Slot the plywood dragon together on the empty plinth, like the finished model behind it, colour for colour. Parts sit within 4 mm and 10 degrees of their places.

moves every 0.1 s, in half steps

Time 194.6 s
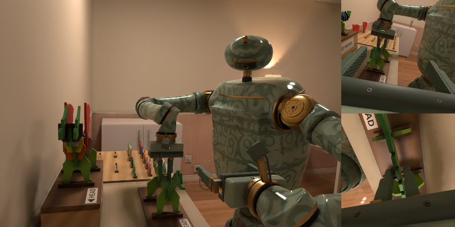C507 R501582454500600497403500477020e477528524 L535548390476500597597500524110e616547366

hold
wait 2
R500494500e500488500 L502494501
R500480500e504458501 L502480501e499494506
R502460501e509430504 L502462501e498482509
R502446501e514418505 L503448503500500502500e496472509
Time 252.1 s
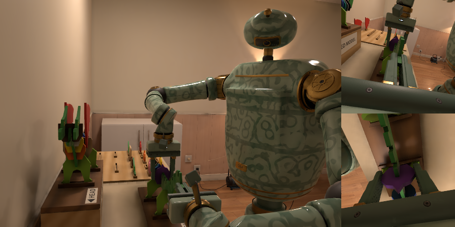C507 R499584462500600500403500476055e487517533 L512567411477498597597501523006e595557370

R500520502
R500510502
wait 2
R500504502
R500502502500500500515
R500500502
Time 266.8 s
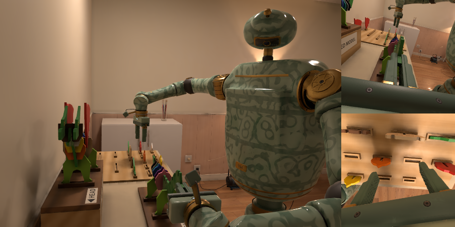C507 R464580590500600499450501587075e531503605 L512567411477498597597501523006e595557370

R486518606502528501500
R486522606502528500500
R486524606500528500500
R488524597500526502500
R492518562502516501500
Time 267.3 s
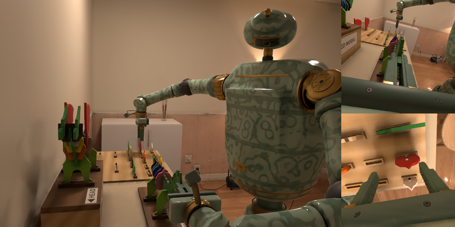C507 R460586617499600499474501596075e527506603 L512567411477498597597501523006e595557370

R497512523
R500506502
hold
hold
hold
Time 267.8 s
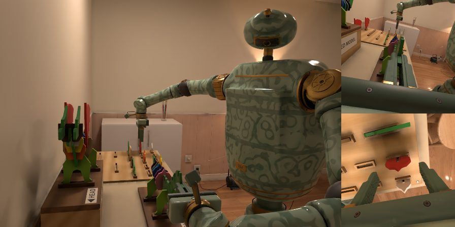C507 R460587620499600500476500597075e525507602 L512567411477498597597501523006e595557370

R500528498
R501556498
R500566498
R500556500
R500538500
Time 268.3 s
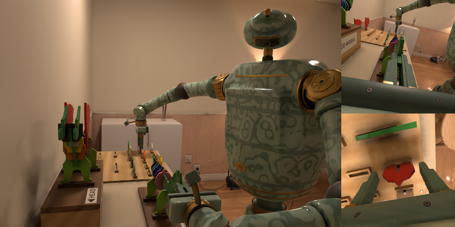C507 R460600620500600499476501597075e521512599 L512567411477498597597501523006e595557370

R502520501
hold
R500500500
hold
R500498500500500502460
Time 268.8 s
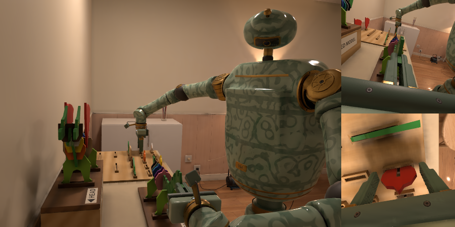C507 R460602620499600499476500597075e520513598 L512567411477498597597501523006e595557370

R500498500500500500460
R500500502500502500460
R500500500500500500490
R502500500500500500490
R502500500500500500490
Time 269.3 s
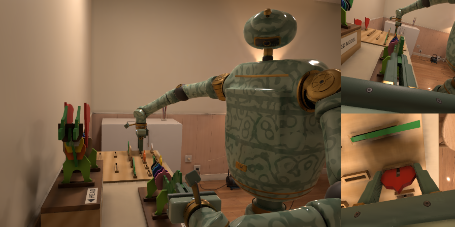C507 R460602620499600499476500597057e520513598 L512567411477498597597501523006e595557370

hold
hold
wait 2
R500476500
R501454494500498500500
R508448457498490500500
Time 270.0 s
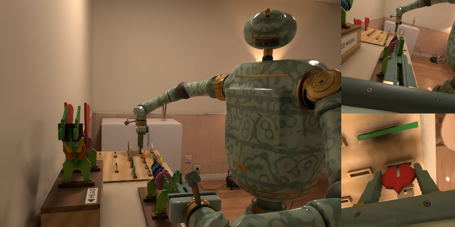C507 R460596619499600500475500597057e522510600 L512567411477498597597501523006e595557370

R513456417498480500500
R515460398500474500500
R516460393500472498500
R516460393498472499500
R515460392498472499500
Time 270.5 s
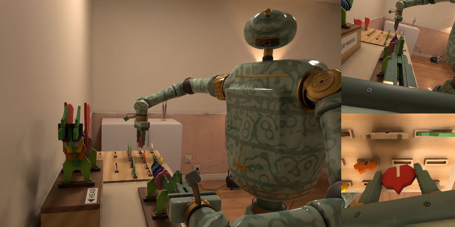C507 R464586592499600500453500588057e530504605 L512567411477498597597501523006e595557370

R517462391500472498500
R517466391500472498500
R519470391498472499500
R522472392498472499500
R524474392500472498500
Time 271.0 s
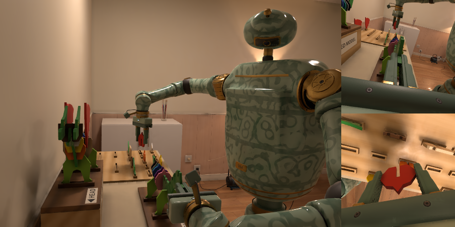C507 R468577564499600499432500574057e528504604 L512567411477498597597501523006e595557370

R523478390500470500500
R524480392500470500500
R524478392498472499500e454512470
R526478391498472499500
R526476391500472500500
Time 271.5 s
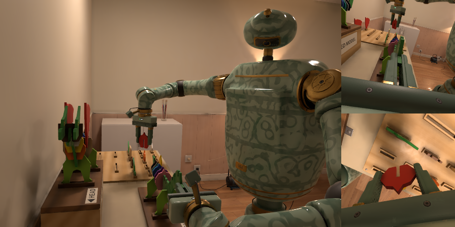C507 R475571535500600499415500553057e517507596 L512567411477498597597501523006e595557370

R528478393500472500500
R528478395500470500500
R530480394500470498500
R532484394500472498500
R534486391498472500500
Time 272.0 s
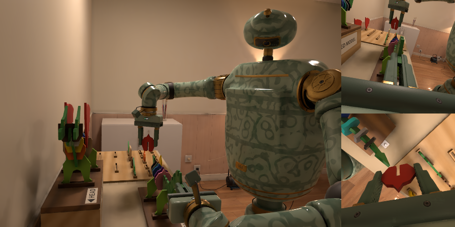C507 R482566507500600500404500529057e501511579 L512567411477498597597501523006e595557370

R534488393498470500500
R534488393498470500500
R534490393500472500500
R537492395500472500500
R539492394498470500500
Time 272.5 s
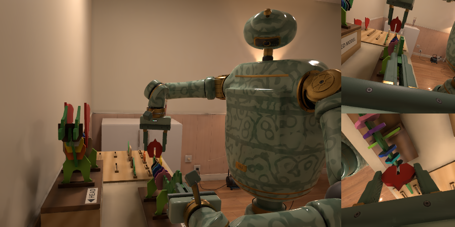C507 R491564478500600500400500503057e489512554 L512567411477498597597501523006e595557370

R539496396498470499500
R541502396498472499500
R541508396498472500500
R539512402498474500500
R525528439498482500500
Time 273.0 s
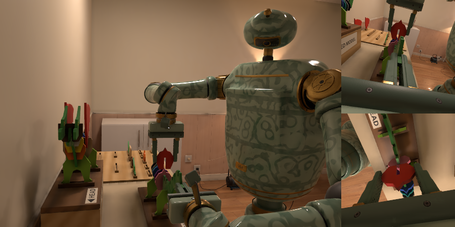C507 R502566452501600500403501478057e487512525 L512567411477498597597501523006e595557370

R509540479
R499530502
hold
R500500500
hold
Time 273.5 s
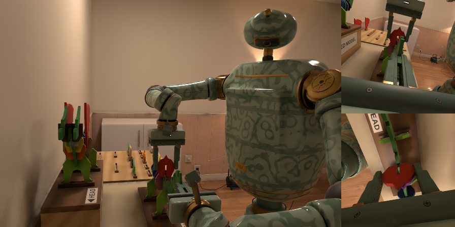C507 R502571451501600499403500476057e488515523 L512567411477498597597501523006e595557370

hold
R500494500
R500490498500500502500
R501490498
hold
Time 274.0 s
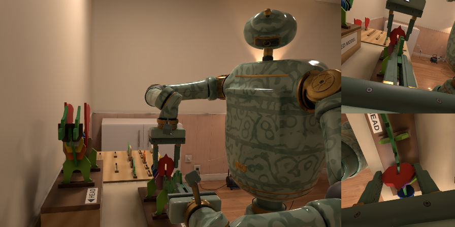C507 R502569450500600499403500476057e488514522 L512567411477498597597501523006e595557370

hold
R500500500
hold
R500502502
R500508502
R502520501
R502528500
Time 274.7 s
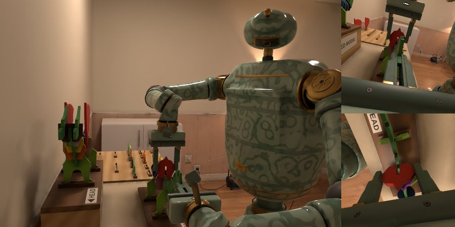C507 R502572451500600499403500476057e488515522 L512567411477498597597501523006e595557370

R502524500
R502516501
R500514500
R496514501
R498524500
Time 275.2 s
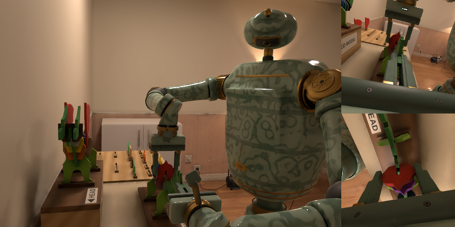C507 R502576450500600499403500476057e488517522 L512567411477498597597501523006e595557370

R500534500
R500534502
R500532502
R500532502
R500530502
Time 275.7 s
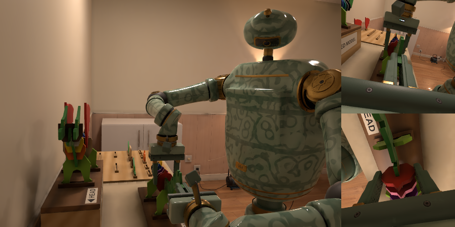C507 R502584450500600499403500477057e489522522 L512567411477498597597501523006e595557370

R500522502
hold
hold
R500506502
R500502502500500500515
hold
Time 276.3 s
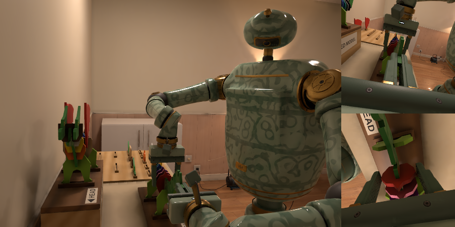C507 R502585451500600499403500477072e489522522 L512567411477498597597501523006e595557370

hold
R500498500
hold
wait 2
R502466500
R497434507500502500500
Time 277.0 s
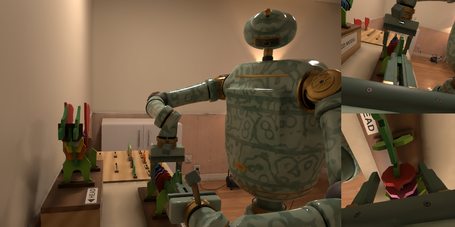C507 R502582450500600499403500477072e489521522 L512567411477498597597501523006e595557370

R482432535500512500500
R463448568500524500500
R453462587500530498500
R450470592500532498524e500488595
R450482594502532500500e508496593
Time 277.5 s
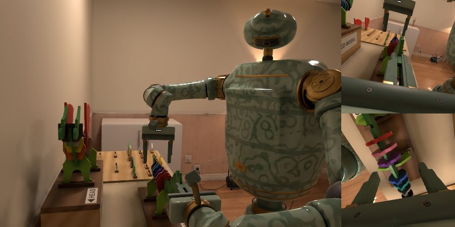C507 R492569467500600498400500496073e487514540 L512567411477498597597501523006e595557370

R453494595502532500500
R453502597502534500500
R454504599500534500500
R456506599500534500500
R458508598502532500500
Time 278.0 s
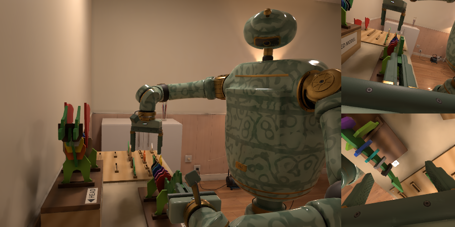C507 R480569493500600498404500527096e493513565 L512567411477498597597501523006e595556370

R459510598502532500500
R459510598502534500500
R460510600500534502500
R462512601500534502500
R462514601500532500500
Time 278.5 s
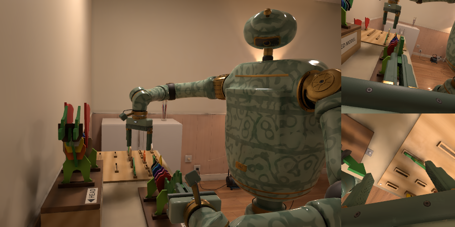C507 R469572519499600499416500555096e504512583 L512567411477498597597501523006e595556370

R464516601502532500500
R466518600502534500500
R468518600500534502500
R468516600500532502500
R469516602500532500500
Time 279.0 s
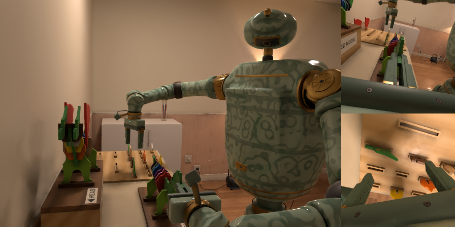C507 R460577546499600499436500577096e514510594 L512567411477498597597501523006e595556370

R471518602500534500500
R473520603500534500500
R475522603502532501500
R475524603502532501500
R476528600500532502500
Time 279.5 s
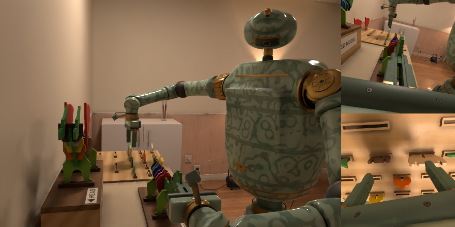C507 R453583573500600499462500593096e519509598 L512567411477498597597501523006e595556370

R479530593500530500500
R488522560502520500500
R497514521
R500506500500500502500
hold
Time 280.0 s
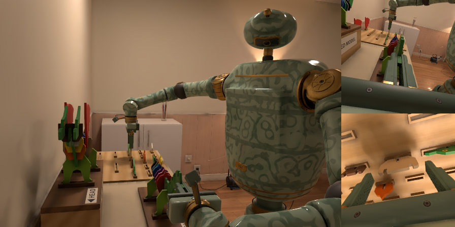C507 R450588586499600499476501597096e519510597 L512567411477498597597501523006e595556370

hold
R502522500
R502544500
R502552500
R500544500
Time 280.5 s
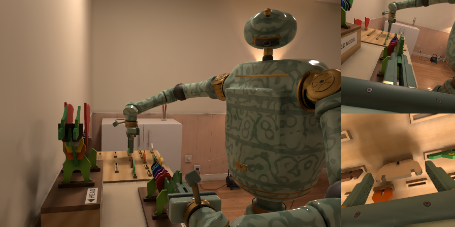C507 R450595586499600499476501597096e517513596 L512567411477498597597501523006e595556370

R500528500
R502514500
R500504500
hold
R500500500
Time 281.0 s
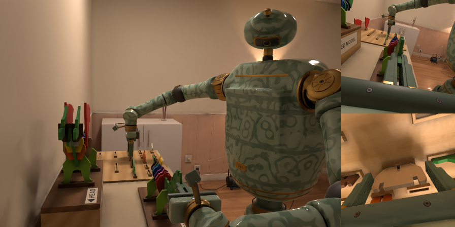C507 R450600586499600499476501597096e516515595 L512567411477498597597501523006e595556370

R502500501500500500460
R502498501500500500460
R500498500500500500460
R500498500500500500490
R500500500500500500490
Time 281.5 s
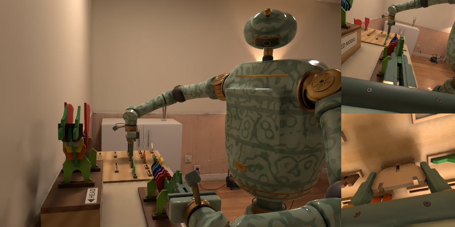C507 R450600586499600499476501597079e516515595 L512567411477498597597501523006e595556370

R500500500500500500490
hold
hold
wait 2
R502476500
R503452493500498500500
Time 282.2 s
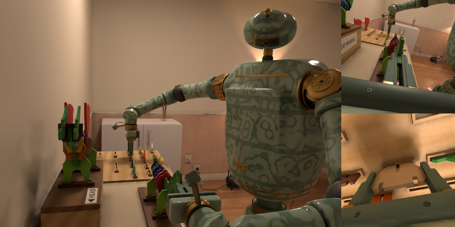C507 R450597586499600499476500597079e517514595 L512567411477498597597501523006e595556370

R509440461500488500500
R517442424500478500500
R523446404500472500500
R526452399500468498500
R527460397500468498500
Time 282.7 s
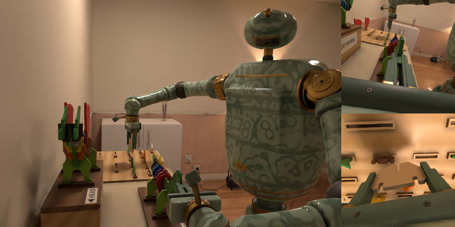C507 R455583565499600500455500589079e519510597 L512567411477498597597501523006e595557370

R528466395500468498500
R530470394500466500500e477498483
R532472394498466500500
R532472394498466499500
R534476393500466498500
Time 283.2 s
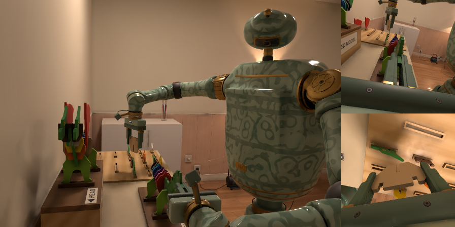C507 R463575537499600499430500571079e512510592 L512567411477498597597501523006e595557370

R535476395500466500500
R537474395500468500500
R539474394500468498500
R539476394500466498500
R540476398500466498500
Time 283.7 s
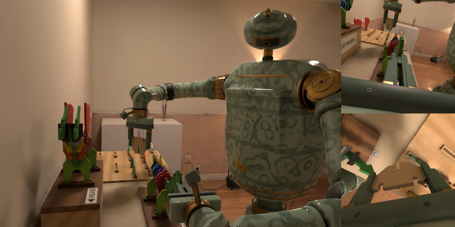C507 R473569509500600500412500547079e500512578 L512567411477498597597501523006e595557370

R542476398498468500500
R543476397498468500500
R546478399500466500500
R546478399500466500500
R548480398498468500500
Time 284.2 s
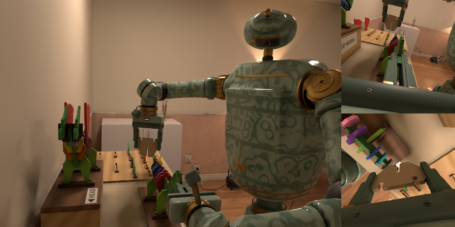C507 R484563482499600500402499518079e490511557 L512567411477498597597501523006e595557370

R548484400498468499500
R550488400500466498500
R552494399500466500500
R555500401498466500500
R555506401498468500500
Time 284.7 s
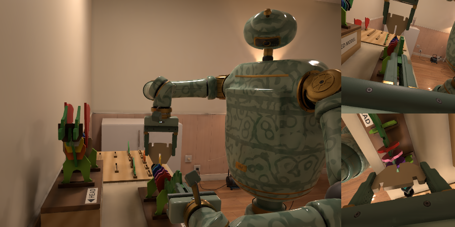C507 R498561455500600500401500488079e486509530 L512567411477498597597501523006e595557370

R551516410498470500500
R532532443498480500500
R512540481
R500530502
hold
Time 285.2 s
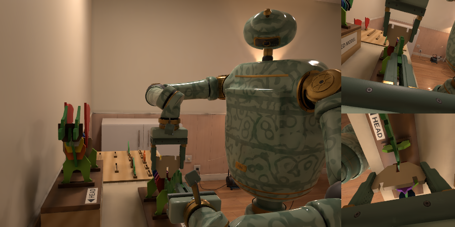C507 R503569445500600499403500476079e489513517 L512567411477498597597501523006e595557370

hold
hold
R500502498
R500506498
R502518500
R502528500
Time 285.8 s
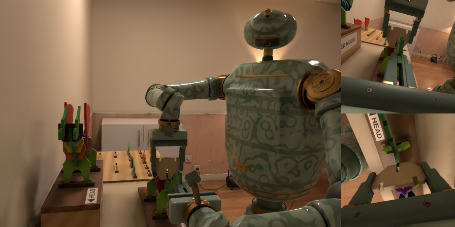C507 R503570445500600499403500476079e489514516 L512567411477498597597501523006e595557370

R502526501
R502516501
R500512502
R498514500
R498520500
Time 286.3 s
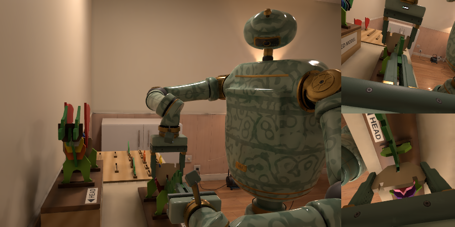C507 R503575445500600499403500476079e489517516 L512567411477498597597501523006e595557370

R500526502
R500528502
R500528502
R500528502
R500530502
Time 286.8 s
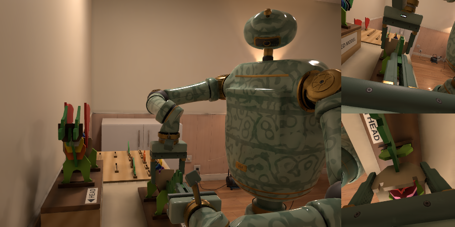C507 R503580445500600499403500477079e490519516 L512567411477498597597501523006e595557370

R500532502
hold
hold
R500502502
R500500502500500500515
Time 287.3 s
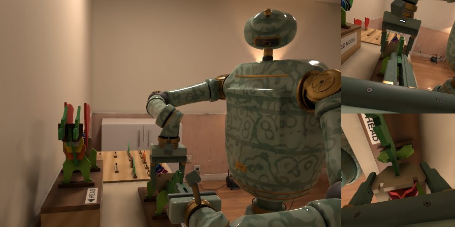C507 R503583445500600499403500477079e490521516 L512567411477498597597501523006e595557370

hold
hold
R500498500
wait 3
R500460500
R499424504500502500500
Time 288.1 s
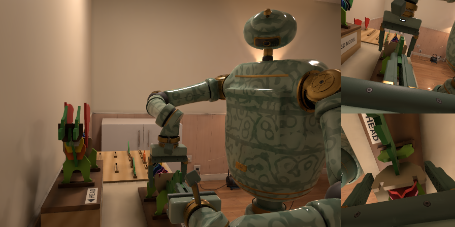C507 R503580445500600499403500477094e490520516 L512567411477498597597501523006e595557370

R487422532500510500500e487462530
R475442561500522500500
R465468586500530500500
R460488600501534498474
R459500606501538498500
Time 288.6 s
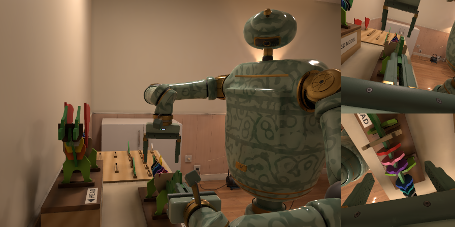C507 R496567461500600499400500496087e487513534 L512567411477498597597501523006e595557370

R461506606502538500500
R466508607502538500500
R466508607502538500500
R466508609500536500500
R468508608500536500500
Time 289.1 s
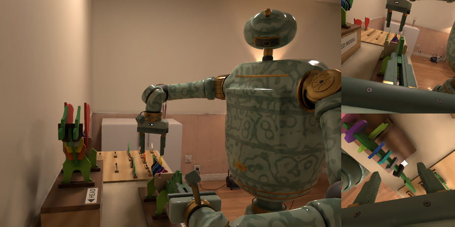C507 R487569489500600499405500530068e492514562 L512567411477498597597501523006e595557370

R470508608502538500500
R470508608502538500500
R472510607502536500500
R474512609500536500500
R476514608500536502500
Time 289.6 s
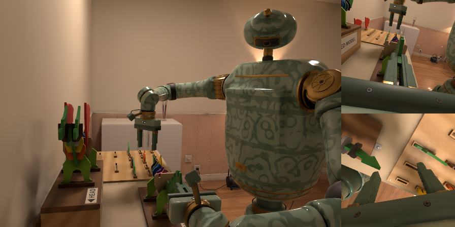C507 R479572518500600499420501560068e506511586 L512567411477498597597501523006e595557370

R478518608502538500500
R482524607502536500500
R484528607500536500500
R484532607500536502500
R486532606500536502500
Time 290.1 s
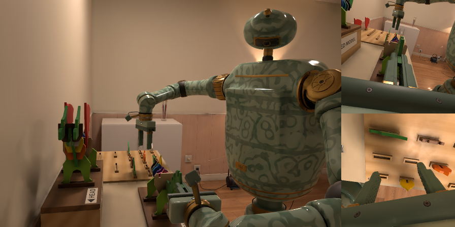C507 R474579546500600499445501583068e521507599 L512567411477498597597501523006e595557370

R488534606502534500500
R490534605502534500500
R490534605500534500500
R491532599500532502500
R494522563500522502500
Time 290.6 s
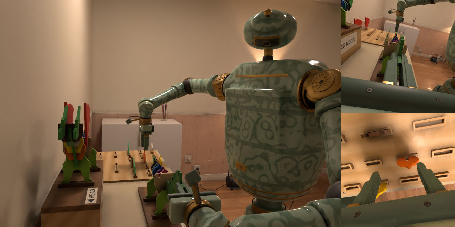C507 R471588573499600499473501596068e530503605 L512567411477498597597501523006e595557370

R499512523
R500504502
hold
hold
R500526498
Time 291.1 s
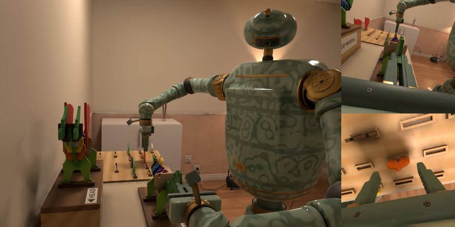C507 R471589577499600499477500597068e531503605 L512567411477498597597501523006e595557370

R500550498502498500500
R500560500
R502552500
R502534500
R502516500
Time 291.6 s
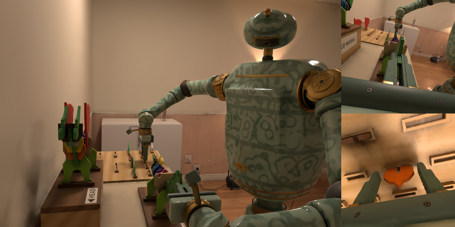C507 R471602576500600500476500597068e526508602 L512567411477498597597501523006e595557370

R500506500
hold
hold
R500498500500500500460
R500498502500500500460
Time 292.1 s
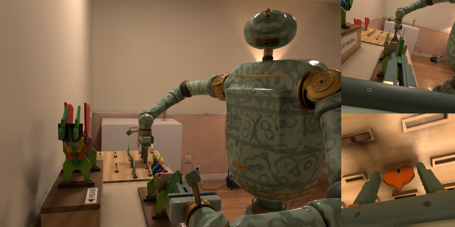C507 R471603576499600500476500597054e526508602 L512567411477498597597501523006e595557370

R500498502500500500460
R500498500500500500490
R500498500500500500490
R500500500500500500490
R502500500
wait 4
